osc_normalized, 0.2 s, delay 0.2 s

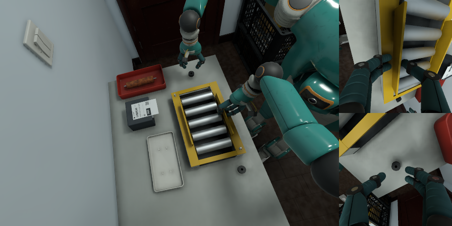R 333 -423 882, -1 0 -100, 64 -76 -1, 42, tips 0 -30 145, 12 29 146, -12 29 147. L 357 -147 875, 40 -14 -90, 86 -29 43, 20, tips 0 21 145, 12 -16 146, -12 -16 146. Base. Camera 634 30 1547, -12 -41 -90, -84 52 -13

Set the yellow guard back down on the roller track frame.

[0.000, 0.000, 0.000, 0.000, 0.000, 0.000, 0.34, 0.000, 0.000, 0.000, 0.000, 0.000, 0.000, 0.000, 0.000, 0.000, 0.001, 0.006, 0.090, 0.000, 0.000, 0.000, 0.62, 0.000, 0.000, 0.000, 0.000, -0.006, 0.000, 0.000, 0.000, 0.000, 0.000, 0.000, 0.000]
